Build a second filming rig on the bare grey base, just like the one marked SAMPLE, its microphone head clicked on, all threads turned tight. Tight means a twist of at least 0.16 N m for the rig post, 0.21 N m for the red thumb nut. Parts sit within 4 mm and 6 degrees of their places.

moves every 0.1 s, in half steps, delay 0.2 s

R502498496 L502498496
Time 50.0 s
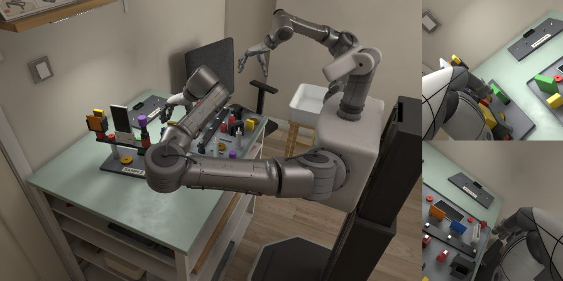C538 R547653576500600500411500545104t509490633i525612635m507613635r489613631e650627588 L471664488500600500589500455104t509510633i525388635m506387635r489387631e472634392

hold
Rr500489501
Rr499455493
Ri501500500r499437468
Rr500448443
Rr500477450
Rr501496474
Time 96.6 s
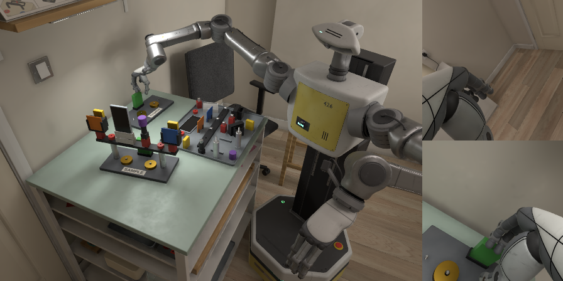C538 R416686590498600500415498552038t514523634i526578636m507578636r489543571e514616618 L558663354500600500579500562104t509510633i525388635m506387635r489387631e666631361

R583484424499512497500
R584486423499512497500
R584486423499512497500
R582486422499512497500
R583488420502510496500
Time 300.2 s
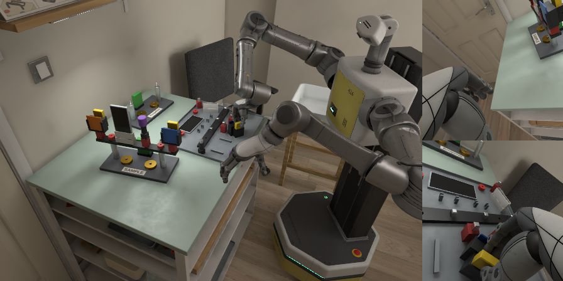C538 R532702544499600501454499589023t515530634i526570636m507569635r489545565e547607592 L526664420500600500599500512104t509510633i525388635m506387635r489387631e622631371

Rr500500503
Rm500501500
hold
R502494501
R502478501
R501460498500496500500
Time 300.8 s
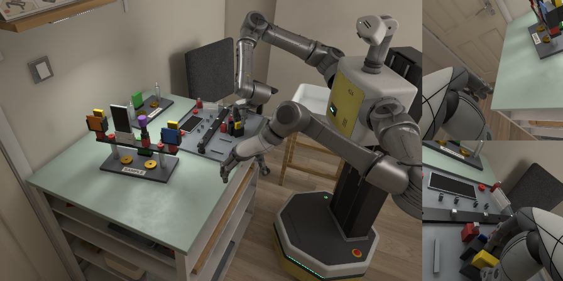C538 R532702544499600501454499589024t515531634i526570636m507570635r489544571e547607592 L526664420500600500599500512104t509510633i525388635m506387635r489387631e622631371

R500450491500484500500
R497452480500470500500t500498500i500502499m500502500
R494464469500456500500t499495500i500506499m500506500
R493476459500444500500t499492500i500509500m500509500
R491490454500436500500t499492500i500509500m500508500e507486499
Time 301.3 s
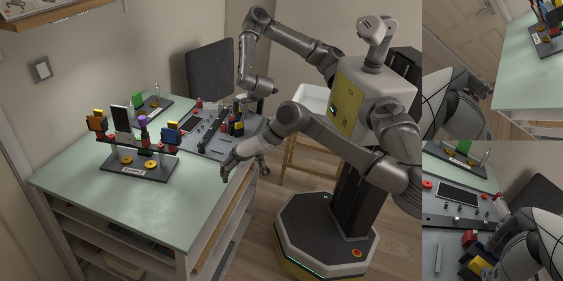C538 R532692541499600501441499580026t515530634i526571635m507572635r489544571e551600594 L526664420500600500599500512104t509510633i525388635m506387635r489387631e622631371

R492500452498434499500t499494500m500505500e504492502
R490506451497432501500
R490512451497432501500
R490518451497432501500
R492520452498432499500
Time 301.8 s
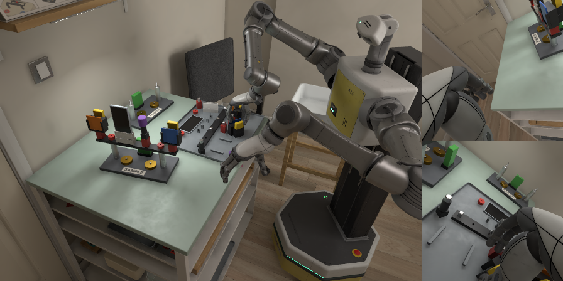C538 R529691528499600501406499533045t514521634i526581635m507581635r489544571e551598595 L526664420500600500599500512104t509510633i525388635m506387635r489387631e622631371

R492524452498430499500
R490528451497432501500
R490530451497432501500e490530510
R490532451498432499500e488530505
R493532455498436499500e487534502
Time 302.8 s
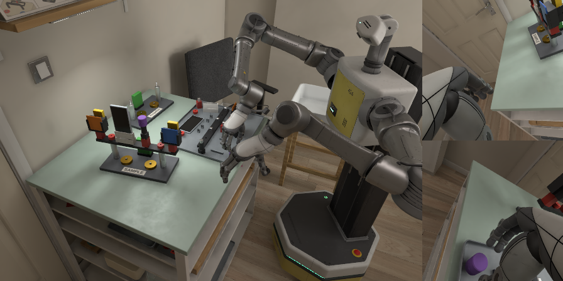C538 R523705503500600501430500429045t514520634i526581635m507581635r489544571e546611597 L526664420500600500599500512104t509510633i525388635m506387635r489387631e622631371

hold
hold
R504514502
R504530502
R504536502
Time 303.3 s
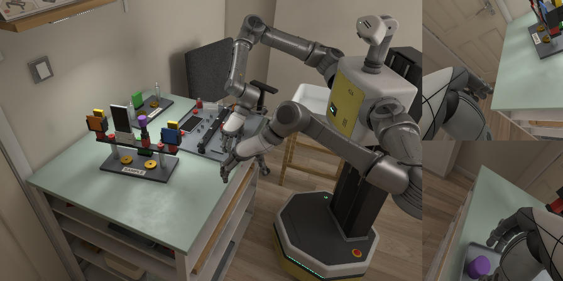C538 R523707503500600500433500426045t514520634i526581635m507581635r489544571e546612596 L526664420500600500599500512104t509510633i525388635m506387635r489387631e622631371

R501530503
R501518503
R504504502500498500500
hold
R502498501t500502500i500499500m500498500
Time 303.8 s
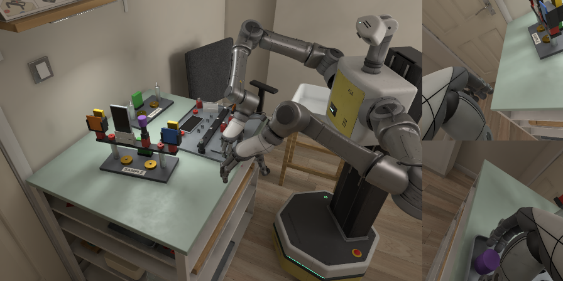C538 R523714503500600500433500426045t514520634i526581635m507581635r489544571e544617595 L526664420500600500599500512104t509510633i525388635m506387635r489387631e622631371

Rt501505500i500496500m500495500
Rt501509500i500492500m500492500
Rt502510500i500490500m500490500
Rt501509500i500489500m500495500
Rt500498500i500496500m500499500
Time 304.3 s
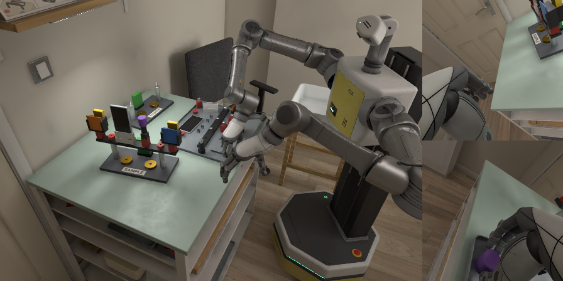C538 R523714502500600500433500425029t515528634i526574635m507573635r489544571e544617595 L526664420500600500599500512104t509510633i525388635m506387635r489387631e622631371

Rt500503499i499500500m500497499
Rt501513496i498497498m500493497r500500498
R503496504t501515497r500500497
R503482504t501515496i499494498m500493497r500500497
R502466501t501515496i499493498m500492497r500500497
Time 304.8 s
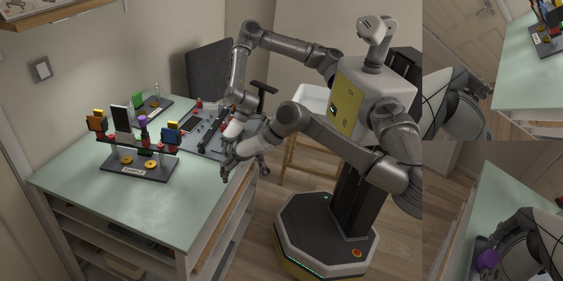C538 R523713503500600500433500425026t515530634i525572635m507571635r489544569e544617595 L526664420500600500599500512104t509510633i525388635m506387635r489387631e622631371

R502460501t501515496r500500497
R502464501t501516495i499492498r500500497
R501478503t501516495m499491497r500501497
Rt501516495r500501497
Rt501517495r500501497
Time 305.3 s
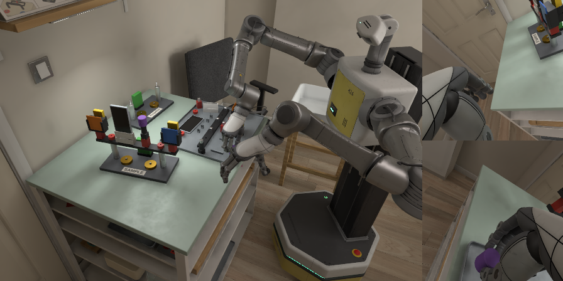C538 R523705502500600500433500425025t515531633i525572635m507571635r489544564e546612597 L526664420500600500599500512104t509510633i525388635m506387635r489387631e622631371

R504500502t501517495i499491498
R501496503500502500500t501518495m500490497r500501498
R488486505499506502500t501518495
R472472510499512502500t501519494m500490496r499502499
R452456517500520500500t501519494i499491497
R434446521500526500500t501520494i499490497e510478503
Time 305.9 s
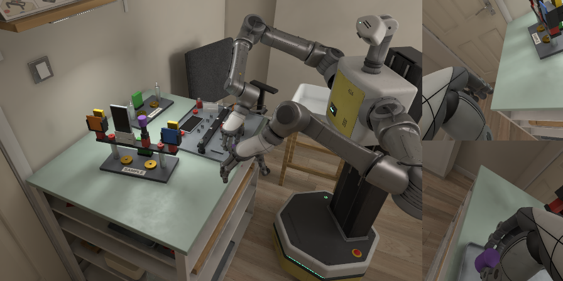C538 R521704503500600500431500428024t515531634i526571635m506571635r489546560e547610598 L526664420500600500599500512104t509510633i525388635m506387635r489387631e622631371

R421446523500532500500t501520494m500490496e507480499
R416456525499534502500t501521493e502490492
R416474525499534502500t501521493m500489496
R423492524499532502500t501521493
R440506517499524502500t500521493
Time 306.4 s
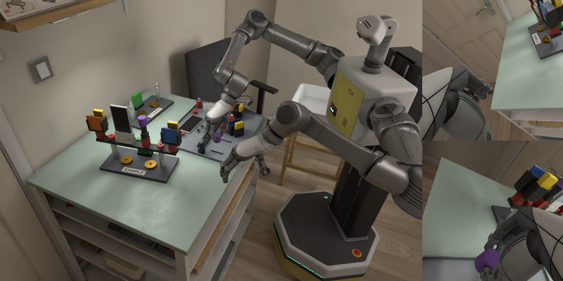C538 R501692508500600500414500448024t515531633i526571635m506571635r488547560e548606597 L526664420500600500599500512104t509510633i525388635m506387635r489387631e622631371

R460512515501516503500t500521494
R482510508t500521494
Rt500521493
R502500501500502500500t500521493
Rt500521493
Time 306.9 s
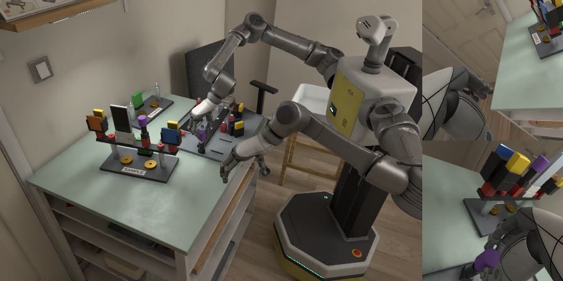C538 R489693512499600500407499463024t515531634i526571635m507571635r488547560e547609595 L526664420500600500599500512104t509510633i525388635m506387635r489387631e622631371

Rt500521493
Rt500521493
R503504504499498502500t500521493
R503510504t500521493
R503512504t500521493
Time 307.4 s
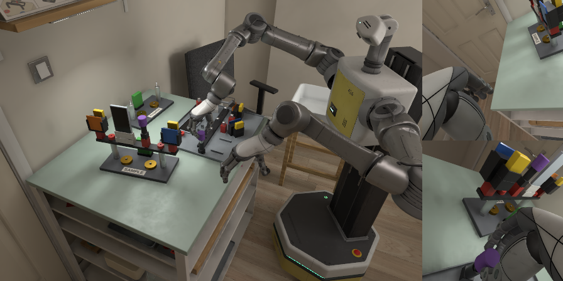C538 R489694511500600500407500463024t515531634i526571635m507571635r488547560e547609595 L526664420500600500599500512104t509510633i525388635m506387635r489387631e622631371

R504512502t500521493
Rt500521493
Rt500521493
Rt500521493
R501498503t500521493
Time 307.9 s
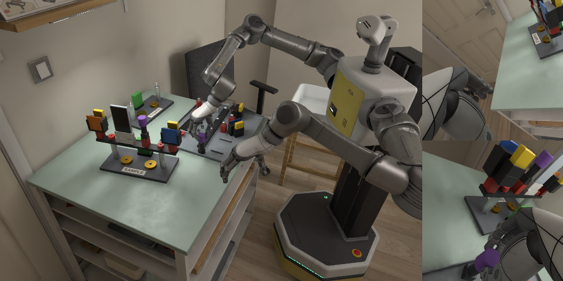C538 R490697512499600500407499463024t515531634i526571635m507571635r488547560e546610595 L526664420500600500599500512104t509510633i525388635m506387635r489387631e622631371

Rt500521493
R502506501t500521493
R504510502t500516495i498492498m500492497
R503508504t500505499i499497500m500497499
Rt500499500i500501500m500501500
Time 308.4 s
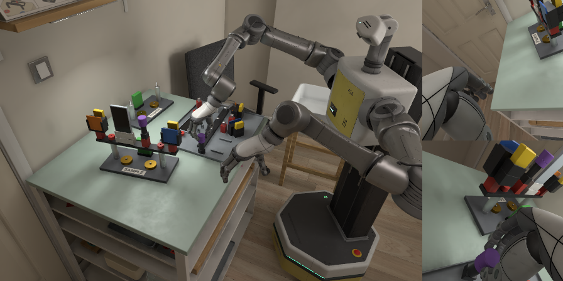C538 R489698512499600500407499463024t515531634i526571635m507571635r488547560e546611594 L526664420500600500599500512104t509510633i525388635m506387635r489387631e622631371

hold
Ri500501500m500501500
Rt500500499i500501500m500501500
R502498501t500498500i500503500m500503500
Rt499493500i500508500m500508500r500499503
Rt499492501i500508500m500508500r501497507
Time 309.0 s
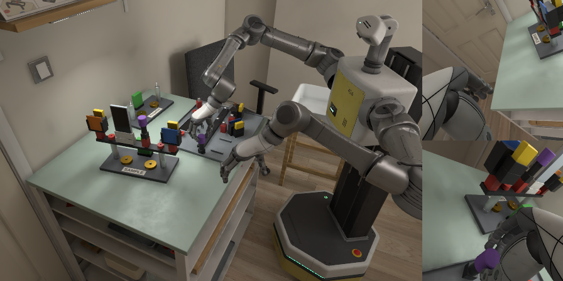C538 R489698512499600500407499463029t515529633i526573635m507573635r488547560e546611594 L526664420500600500599500512104t509510633i525388635m506387635r489387631e622631371

Ri500505500m500505500r501497507
Rr500498507
hold
Rr500500503
hold
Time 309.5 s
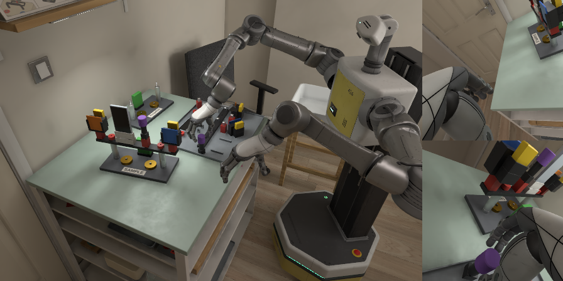C538 R489698512499600500407499463045t514520634i526581635m507581635r489543569e546611594 L526664420500600500599500512104t509510633i525388635m506387635r489387631e622631371

hold
R502484501
R502470501501500498500
R501466503
R501470503
R501482503
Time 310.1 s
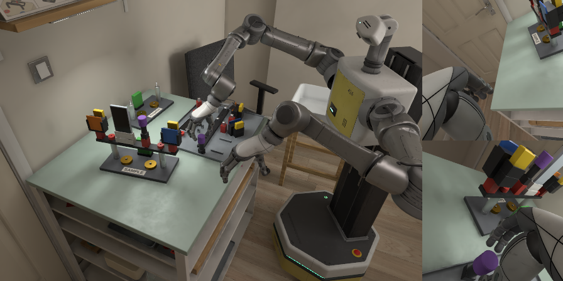C538 R489695511500600500407500463045t514520634i526581635m507581635r489544571e547609595 L526664420500600500599500512104t509510633i525388635m506387635r489387631e622631371

hold
hold
Rt500502500i499499500m500498500
R504498502t501505500i499496500m500495500
Rt501505500m500495500
Rt501505500i500496500m500495500
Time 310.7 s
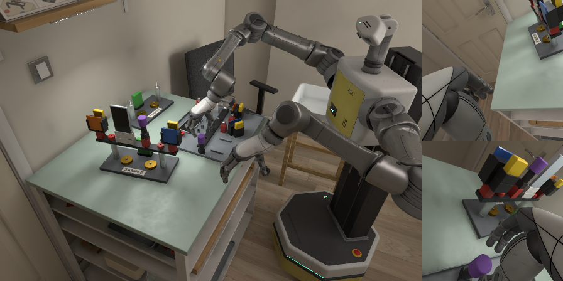C538 R489692511500600500407500463043t514521634i526581635m507580635r489544571e547609595 L526664420500600500599500512104t509510633i525388635m506387635r489387631e622631371

Rt501504500i500496500m500495500
Rt501504500i500496500m500495500
Rt501504500i500496500m500495500
Rt501504500i500496500m500495500
Rt501504500i500496500m500495500
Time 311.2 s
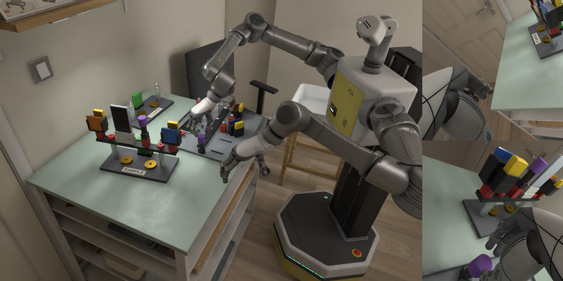C538 R489692511500600500407500463027t515529634i525573635m507571635r489544571e547609595 L526664420500600500599500512104t509510633i525388635m506387635r489387631e622631371

Rt501504500i500496500m500495500
Rt501504500i500496500m500495500
Rt501504500i500496500m500495500
Rt501504500i500496500m500495500
Rt501504500i500496500m500495500
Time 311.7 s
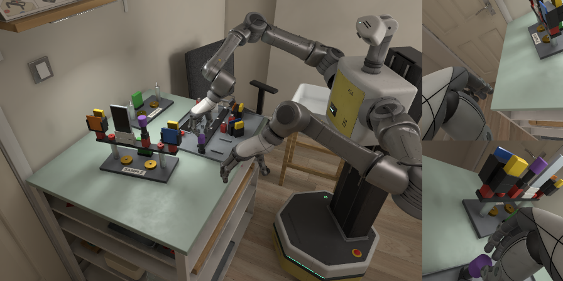C538 R489692511500600500407500463015t516534634i525568635m507564636r489544571e547609595 L526664420500600500599500512104t509510633i525388635m506387635r489387631e622631371

Rt501504500i500496500m500494500
Rt501504500i500495500m500495500
Rt501504500i500495500
Rt501504500i500495500
Rt501504500i500495500
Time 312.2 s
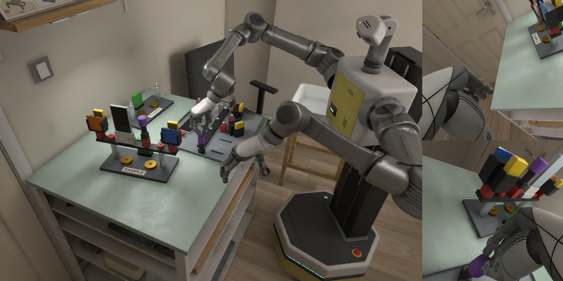C538 R489692511500600500407500463002t517541634i525561635m507556636r489544571e547609595 L526664420500600500599500512104t509510633i525388635m506387635r489387631e622631371

R501504503i500497500
R501510503t501510496i499495498m500494497r500500499
R503512504t503526488i497487494m499487492r500500497
R504512502t504531485i496485493m498485491r500500497
R504514502t502521491i497490496m499491495r500500497
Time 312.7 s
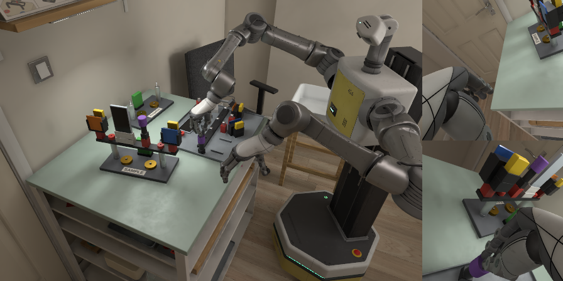C538 R489693512500600500407500463000t518546634i525556635m507553635r489544570e547609595 L526664420500600500599500512104t509510633i525388635m506387635r489387631e622631371

R503520504t502510496i498494498m500499500r500500497
R502524505t500500499i500497499m500505503r500500497
R502530505t499497500i500499500m500506503r500500497e494512490
R502534505t503513494i498492497m499498499r500501497
R503540506t506530483i496484492m499491493
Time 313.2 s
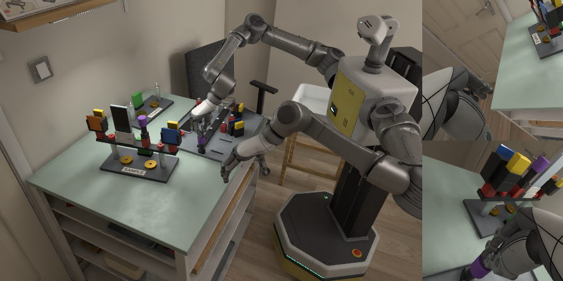C538 R489694511499600499407499463000t518548633i526556635m506548632r489544565e546610594 L526663420500600500599500512104t509510633i525388635m506387635r489387631e622631371

Rt509538476i495480489m499487490r500501498
Rm499489492r500501498
Rt507533479i492483491m499494496r500501498
Rt504533479i493479489m500498499r500501499
Rt504532479i493478489m500499500r500501499
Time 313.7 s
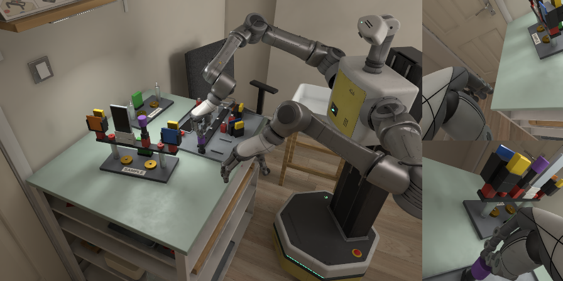C538 R489694510498600498407498463000t519553630i526557635m505537624r489545562e546610594 L526663420500600500599500512104t509510633i525388635m506387635r489387631e622631371

Rt504532479
R501536510t504531480m500498499
R502522508t504531480i492479490
R502504508t506527483i493481492m500499500r500501499
R502490508t503512491i496491496m501510504r500499501
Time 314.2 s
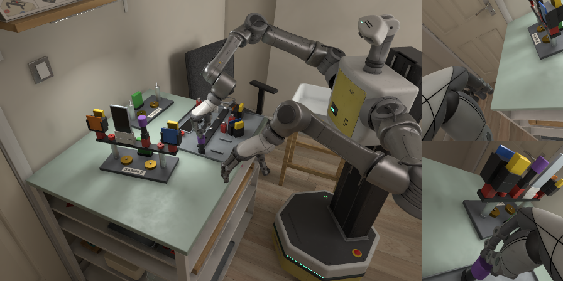C538 R489694511499600498407498463000t520555630i528557635m505538625r489546560e546610594 L526664420500600500599500512104t509510633i525388635m506387635r489387631e622631371

R503478506t497484502i499508500m502527509r500497507
R504480505t494464504i500522501m502538509r500498507
Rt494464504i500522502m502530506r500499506
Rt496476502i500516501m500519502r500499506
Ri499505499
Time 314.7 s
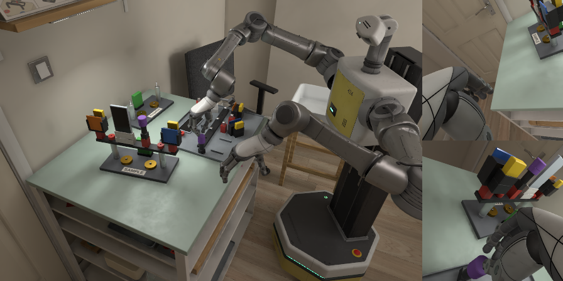C538 R489691512500600500407500463033t515527633i527577637m507573635r489544567e547608595 L526663420500600500599500512104t509510633i525388635m506387635r489387631e622631371

hold
Rt500500501
R504498505
R507494520500508500500t500501500i500499500
R513492539500516500500t500502500i499497499m500499500
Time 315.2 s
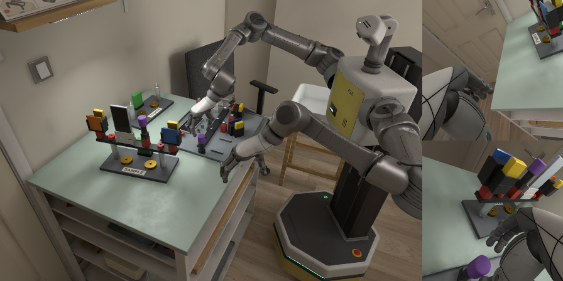C538 R490691512500600500407500463047t513519634i526582636m507581635r489543572e547608595 L526664420500600500599500512104t509510633i525388635m506387635r489387631e622631371

R519488561500524500500t500503500i499496499m500498500
R526488578500532500500t501510499i499494499m500495499r500501498
R528492586500536500500t500502500i500499500m500499500r500501500e524470539
R528498591500538500500t500499500i500501500m500501500e525474537
R528506591500538500500r500500501
